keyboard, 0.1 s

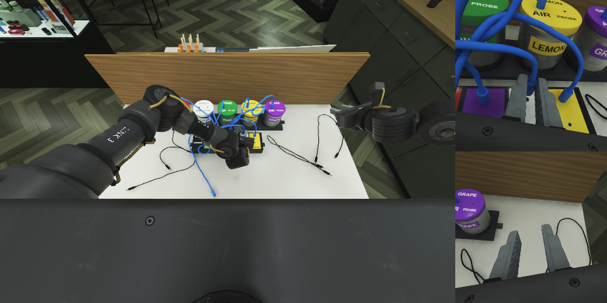R 419 438 403, 0 60 80, 95 -25 19, 28. L 77 617 421, 19 44 88, 98 0 -22, 12. Base. Head 0 63. Camera 707, 0 89 46, 100 0 0

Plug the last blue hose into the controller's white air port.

L> x11
